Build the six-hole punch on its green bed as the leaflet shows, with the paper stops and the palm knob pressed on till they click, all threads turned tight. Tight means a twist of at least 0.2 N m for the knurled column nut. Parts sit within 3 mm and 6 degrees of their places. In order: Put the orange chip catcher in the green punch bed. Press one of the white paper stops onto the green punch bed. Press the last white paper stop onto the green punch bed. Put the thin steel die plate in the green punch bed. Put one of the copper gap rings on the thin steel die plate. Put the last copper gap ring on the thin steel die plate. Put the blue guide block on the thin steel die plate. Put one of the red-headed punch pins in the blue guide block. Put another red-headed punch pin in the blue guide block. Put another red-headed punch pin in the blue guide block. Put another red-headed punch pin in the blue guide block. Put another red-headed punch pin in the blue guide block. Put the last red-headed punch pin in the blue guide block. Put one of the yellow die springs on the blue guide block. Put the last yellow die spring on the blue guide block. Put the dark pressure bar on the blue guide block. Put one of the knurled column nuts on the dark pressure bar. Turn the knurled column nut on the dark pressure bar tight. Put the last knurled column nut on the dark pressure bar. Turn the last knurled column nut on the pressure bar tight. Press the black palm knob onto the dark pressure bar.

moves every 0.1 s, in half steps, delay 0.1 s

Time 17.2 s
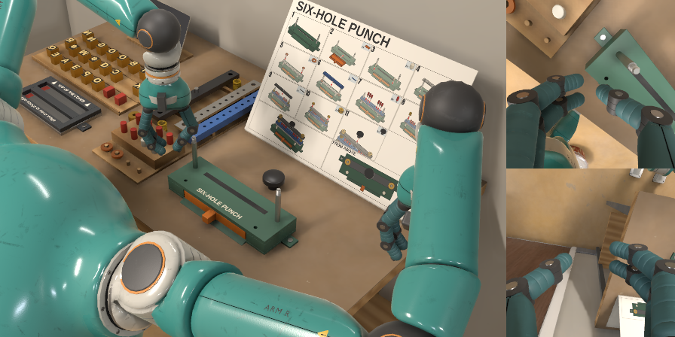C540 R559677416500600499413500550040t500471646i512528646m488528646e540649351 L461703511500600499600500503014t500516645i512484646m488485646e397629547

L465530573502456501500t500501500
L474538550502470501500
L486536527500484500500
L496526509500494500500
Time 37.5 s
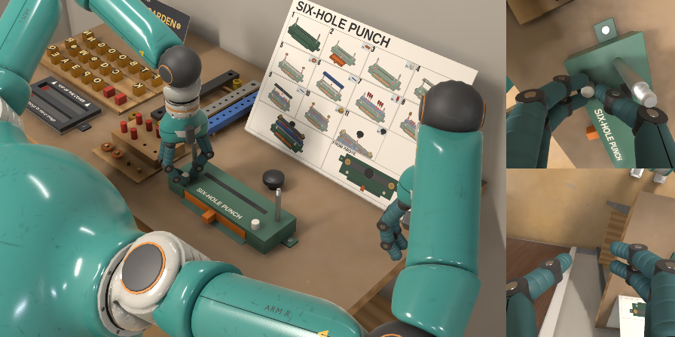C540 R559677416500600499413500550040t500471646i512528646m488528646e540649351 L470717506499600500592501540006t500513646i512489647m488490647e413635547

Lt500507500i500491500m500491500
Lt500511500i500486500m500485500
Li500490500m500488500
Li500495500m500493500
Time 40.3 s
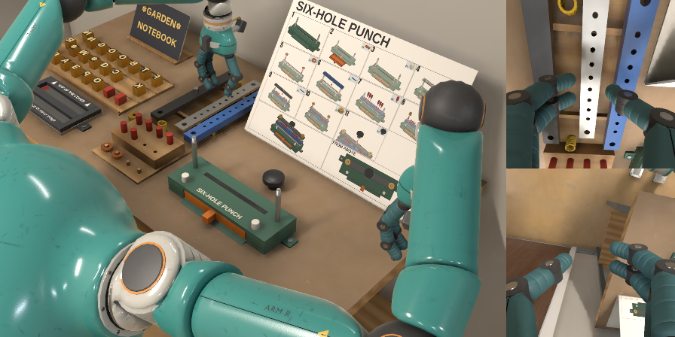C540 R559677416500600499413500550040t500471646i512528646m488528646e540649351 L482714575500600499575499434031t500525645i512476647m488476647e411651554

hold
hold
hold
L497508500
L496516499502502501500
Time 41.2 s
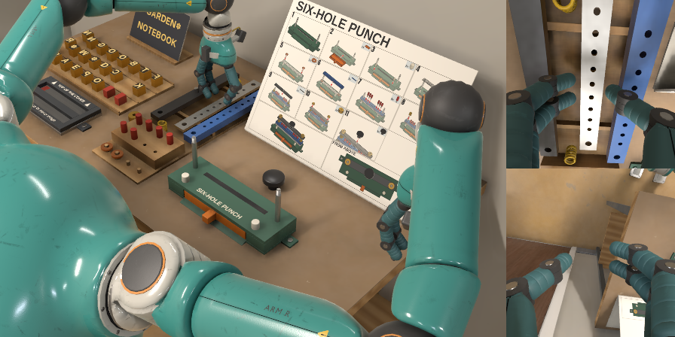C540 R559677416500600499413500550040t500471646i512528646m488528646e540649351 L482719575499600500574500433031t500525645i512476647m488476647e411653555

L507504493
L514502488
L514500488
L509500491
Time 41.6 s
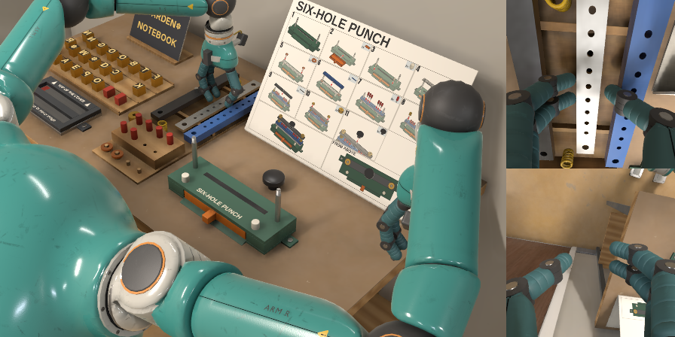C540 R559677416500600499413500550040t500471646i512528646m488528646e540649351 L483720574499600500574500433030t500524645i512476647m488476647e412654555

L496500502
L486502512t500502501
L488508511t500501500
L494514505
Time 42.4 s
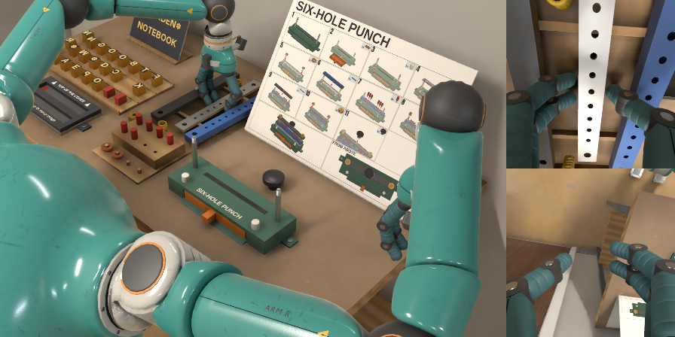C540 R559677416500600499413500550040t500471646i512528646m488528646e540649351 L482724575499600500574500433032t500525645i512476647m488476647e411655555

hold
hold
Lt500496500i500505500m500504500
Lt500495500i500506500m500505500
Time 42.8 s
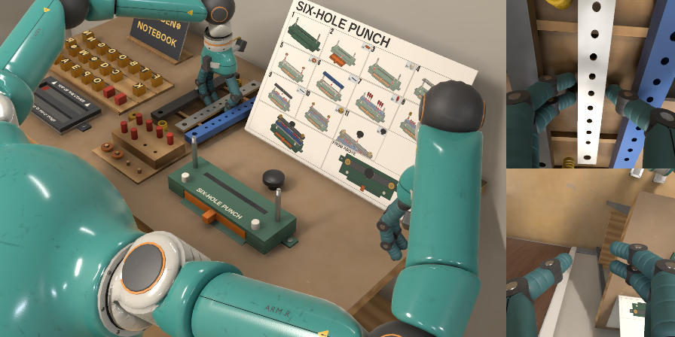C540 R559677416500600499413500550040t500471646i512528646m488528646e540649351 L482724575499600500574500433031t500525645i512477647m488477647e411655555

Li500506500m500505500
Lt500501500i500503500m500505500
Lt500493498i500506498m500505499
Lt500480492i500516494m500514495
Lt500468484i500524489m500522490
Lt500466482i500526488m500525488
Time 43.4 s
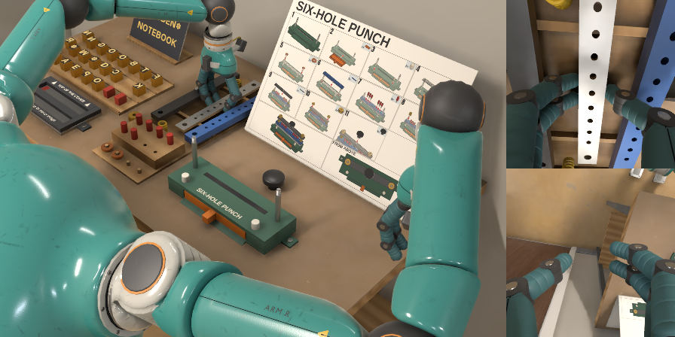C540 R559677416500600499413500550040t500471646i512528646m488528646e540649351 L482724575499600500574500433023t500522645i512481647m488481647e411655555

Li500527488m500526488
hold
hold
L500486500
L501472496500498500500
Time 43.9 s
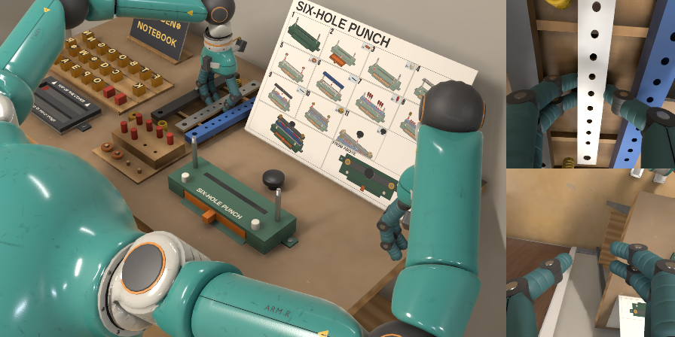C540 R559677416500600499413500550040t500471646i512528646m488528646e540649351 L482724575499600500574500433021t500520645i512482647m488482646e411655555

L502452480500488500500
L505438462500478500500
L508440437500464500500
L510454416500452500500
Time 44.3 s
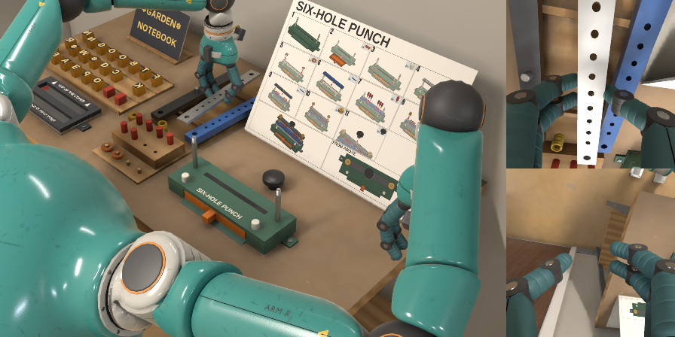C540 R559677416500600499413500550040t500471646i512528646m488528646e540649351 L483714569499600500582500442021t500520645i512482647m488482646e410651554

L512466403500446500500
L514472400500442500500e510466485
L515474396498440499500e517464483
L512474396498440499500e521466481
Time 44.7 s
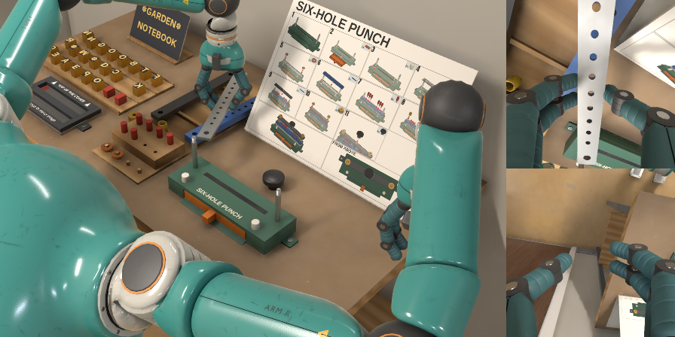C540 R560677416500600499413500550040t500471646i512528646m488528646e540649351 L486706546500600500599500484021t500520645i512482647m488482646e412642551

L512474396500438500500e528468478
L514476397499438502500e531464473
L514474397498440499500
L514474397498440499500
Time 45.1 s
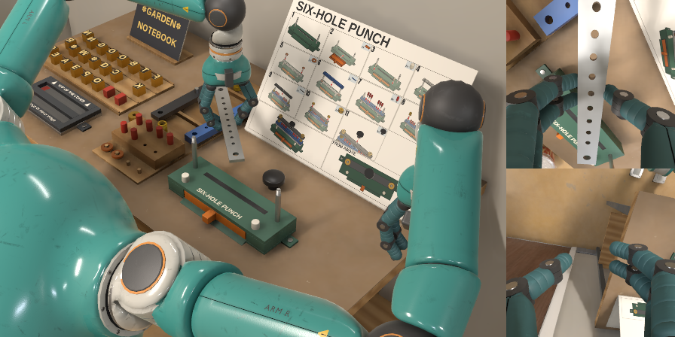C540 R559677416500600499413500550040t500471646i512528646m488528646e540649351 L489702526499600500597501524021t500520645i512482647m488482646e417636547

L513474399500440500500
L513476402499442502500
L511484415497450500500
L508494430498458499500
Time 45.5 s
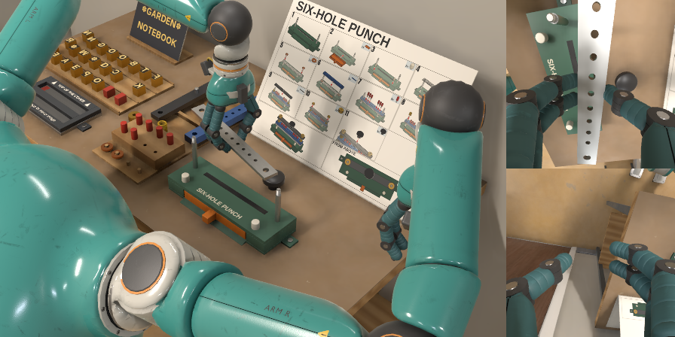C540 R560677416500600499413500550040t500471646i512528646m488528646e540649351 L492697503499600500576501565021t500520645i512482647m488482646e427627537

L504506459500474500500
L503512482500488500500
L501510496
hold
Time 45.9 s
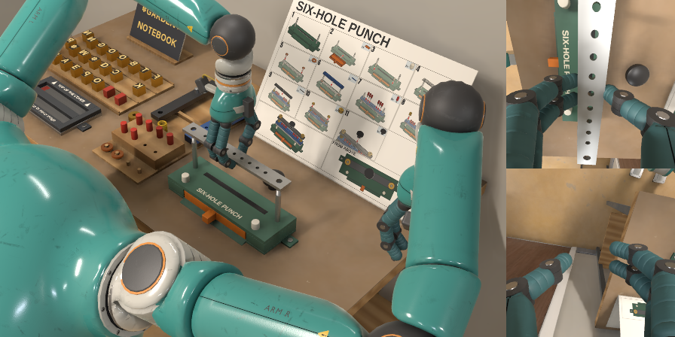C540 R560677416500600499413500550040t500471646i512528646m488528646e540649351 L493698497499600500567500574021t500520645i512482647m488482646e430626534

hold
hold
L500500500
L500504500499500502500
L500508500498500503500
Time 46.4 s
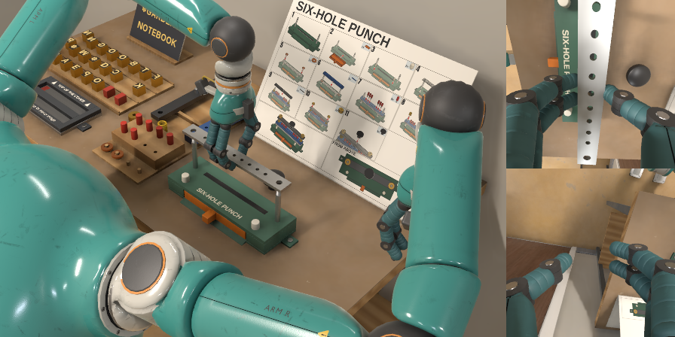C540 R559677416500600499413500550040t500471646i512528646m488528646e540649351 L493699497499600500568501574021t500520645i512482647m488482646e430626534

L500510500
L498510499499500502500e503502500
L498510499e501500498
L500510500e503502500
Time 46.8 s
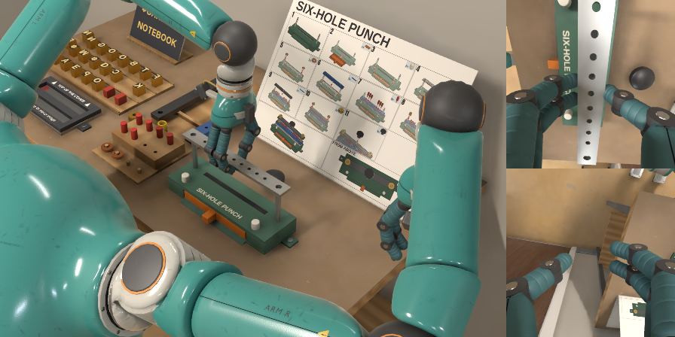C540 R560677416500600499413500550040t500471646i512528646m488528646e540649351 L493702497498600499568503574021t500520645i512482647m488482646e431627534

L500510500e502502501
L500508500
L501506498
hold
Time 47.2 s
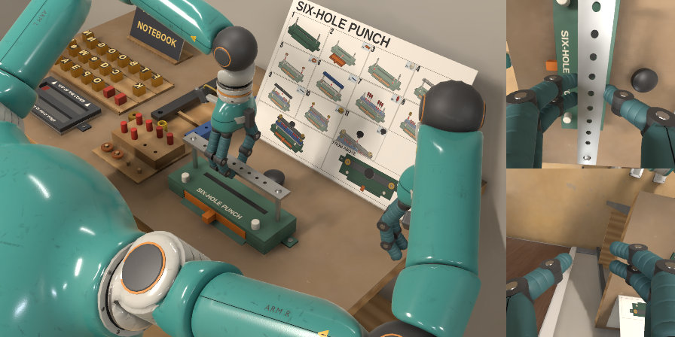C540 R559677416500600499413500550040t500471646i512528646m488528646e540649351 L493704497497600499568503574021t500520645i512482647m488482646e432628535

L499500502
L498500503
L498500499
hold
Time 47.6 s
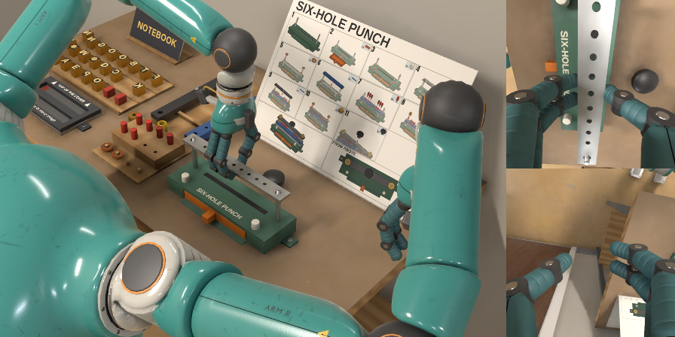C540 R559677416500600499413500550040t500471646i512528646m488528646e540649351 L493704497498600499567503574021t500520645i512482647m488482646e432628535

L502500501
L500500503
L499502502
L498502499
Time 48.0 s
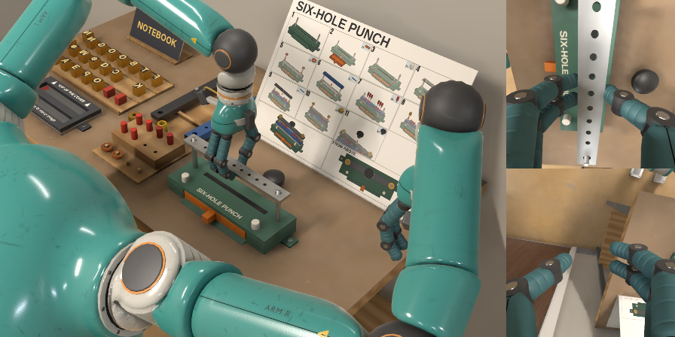C540 R559677416500600499413500550040t500471646i512528646m488528646e540649351 L493705497498600499568503574021t500520645i512482647m488482646e432628535

L501502498
hold
L500498500
hold
L500500500
L500510500
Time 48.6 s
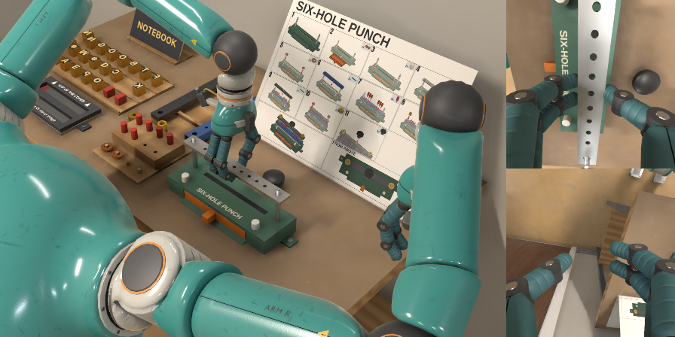C540 R559677416500600499413500550040t500471646i512528646m488528646e540649351 L493705497497600499568503574021t500520645i512482647m488482646e432629535

L500520500
L500528500
L500530500
L498530499
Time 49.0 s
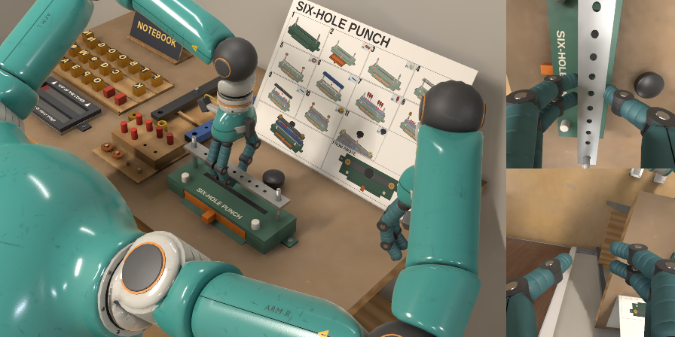C540 R559677416500600499413500550040t500471646i512528646m488528646e540649351 L493710497498600499568503574021t500520645i512482647m488482646e433630535

L498528499
L500524500
L500518500
hold
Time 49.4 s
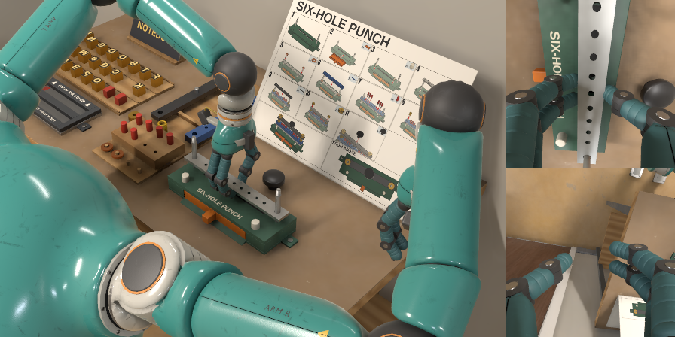C540 R559677416500600499413500550040t500471646i512528646m488528646e540649351 L493716497497600499568503574021t500520645i512482647m488482646e435633536

hold
hold
L500500500t500480492i500517494m500517494
Lt500496499i500503499m500503499
Lt500501500i500499500m500499500
